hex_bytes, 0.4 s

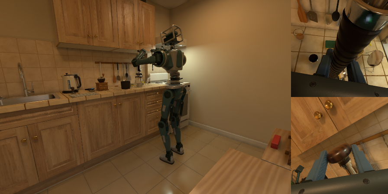R 115 -300 2068, -87 -17 46, 39 31 87, 49. L -108 -142 1996, -41 58 70, 86 0 51, 29. Base. Camera 1152, -1 20 98, 100 3 0

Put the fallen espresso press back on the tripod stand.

800800800800800800A557C4817847800800800E73800800800
